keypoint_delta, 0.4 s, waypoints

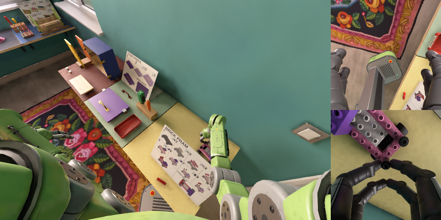R 283 875 347, 0 100 0, -99 0 12, 10, tips 18 -13 146, 18 14 146, -18 7 143, -18 -5 143. L -531 628 206, 0 100 0, 51 0 86, 126, tips 18 74 147, 18 -74 147, -18 -74 147, -18 74 147. Base. Camera 955, 0 82 57, 100 0 0

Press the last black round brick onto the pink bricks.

R506504500490501500511501498t500511495i500482492m500493497r500509496 L499500500503500499499501502 B500499500
